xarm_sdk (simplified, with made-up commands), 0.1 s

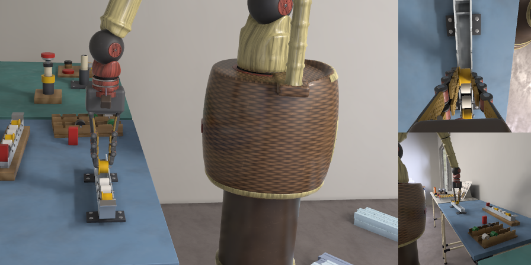R 447 322 106, 1 0 -100, -98 -21 -1, 24. Camera 229 1807 668, -1 -95 -31, -100 -1 7
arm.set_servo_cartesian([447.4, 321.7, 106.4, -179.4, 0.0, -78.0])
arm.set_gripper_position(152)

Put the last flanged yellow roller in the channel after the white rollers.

arm.set_servo_cartesian([447.7, 321.3, 99.7, -179.5, -0.1, -78.0])
arm.set_gripper_position(118)
